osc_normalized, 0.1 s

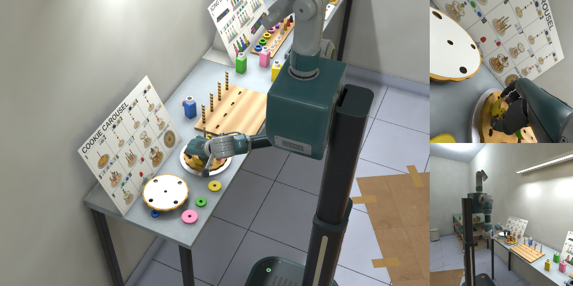R 424 -91 51, 13 -33 -94, 99 -5 15, 33, tips 15 14 124, 15 79 125, 6 45 64, -10 43 56, -22 41 51. Base. Camera -202 1114 1530, 29 -63 -72, -92 -40 -2

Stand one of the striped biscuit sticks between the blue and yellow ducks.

[0.000, 0.000, 0.000, 0.000, 0.000, 0.000, 0.22, 0.000, 0.000, 0.000, 0.000, 0.000, 0.000, 0.000, 0.000, 0.010, 0.000, -0.003, 0.010, 0.000, -0.001, 0.007, 0.000, 0.000, 0.000]
